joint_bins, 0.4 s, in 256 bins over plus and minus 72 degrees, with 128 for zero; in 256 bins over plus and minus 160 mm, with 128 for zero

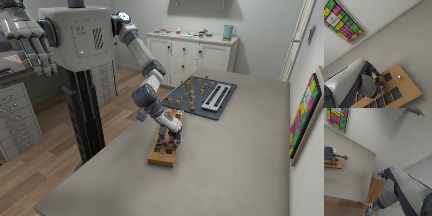R joints 99 74 -63 120 -97 93 -137, 469 -328 1261, 0 0 -100, 100 0 0, 96, tips 15 -12 123, 21 106 124, 4 106 125, -13 107 122, -28 104 102. L joints 53 -2 -60 65 7 -92 81, 646 -9 906, 0 0 -100, -86 -51 0, 16, tips 15 -25 125, 15 -69 126, 6 -43 71, -10 -40 63, -22 -40 57. Torso joints 771. Base. Camera 1046 -487 1434, -59 63 -50, 73 69 1

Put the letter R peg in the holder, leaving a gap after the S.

128 128 128 128 128 128 128 255 128 128 128 128 128 128 128 128 128 128 128 128 128 128 128 130 133 132 141 130 117 124 41 128 128 128 128 128 128 128 129 130 128 128 130 129 128 129 128 128 128 128
